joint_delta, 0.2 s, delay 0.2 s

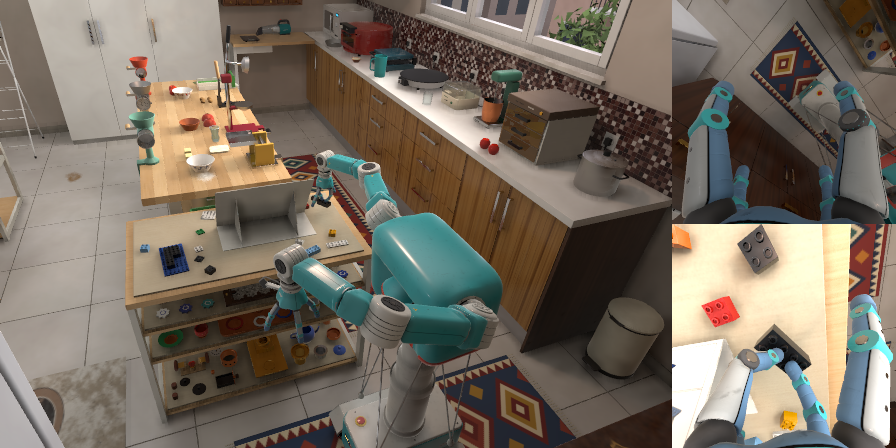R joints 128 136 -138 47 -83 82 -9, 53 -847 81, 1 -1 -100, -54 84 -1, 7, tips 0 -10 123, 86 0 116, 0 11 123, -90 0 114. L joints 116 32 -83 74 -65 92 -24, 483 34 268, 0 1 -100, 0 -100 -1, 126, tips 0 73 123, 73 0 123, 0 -73 123, -73 0 123. Torso joints 345. Base. Camera 733 891 1202, -33 -76 -56, -93 37 4

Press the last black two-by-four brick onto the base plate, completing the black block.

R334482743542492618490493t500504498i501500499m500494497r500500501 L502500501499501502500500 T498 B500500500
